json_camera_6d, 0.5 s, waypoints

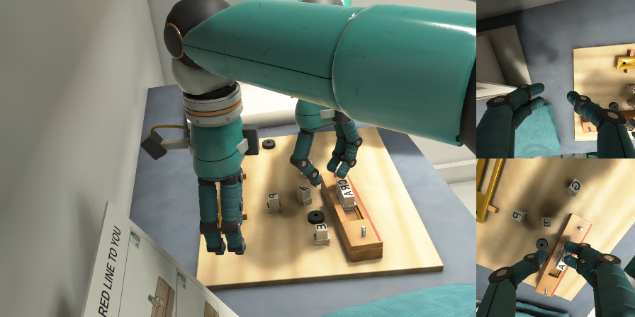R 135 19 799, 13 83 54, 84 -38 39, 24, tips 0 -21 146, 12 20 147, -12 20 147. L -8 83 612, 11 87 48, 14 -49 86, 33, tips 0 26 146, 12 -25 147, -12 -24 146. Base. Camera 526, -11 -85 -51
{"right": {"position": [0.135, 0.019, 0.799], "rotation": [-0.531, -0.399, 0.747, 0.838, -0.380, 0.393], "gripper": 0.024, "thumb": [0.000, -0.021, 0.146], "index": [0.012, 0.020, 0.147], "middle": [-0.012, 0.020, 0.147]}, "left": {"position": [-0.008, 0.083, 0.612], "rotation": [-0.984, 0.030, 0.174, 0.136, -0.493, 0.859], "gripper": 0.033, "thumb": [0.000, 0.026, 0.146], "index": [0.012, -0.025, 0.147], "middle": [-0.012, -0.024, 0.146]}, "base": [0.000, 0.000, 0.000]}

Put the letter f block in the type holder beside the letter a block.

{"right": {"position": [0.111, 0.011, 0.825], "rotation": [-0.993, 0.064, 0.101, 0.054, -0.515, 0.855], "gripper": 0.024, "thumb": [0.000, -0.022, 0.146], "index": [0.012, 0.021, 0.147], "middle": [-0.012, 0.019, 0.147]}, "left": {"position": [-0.008, 0.083, 0.612], "rotation": [-0.984, 0.031, 0.174, 0.136, -0.493, 0.859], "gripper": 0.033, "thumb": [0.000, 0.026, 0.146], "index": [0.012, -0.025, 0.147], "middle": [-0.012, -0.024, 0.146]}, "base": [0.000, 0.000, 0.000]}
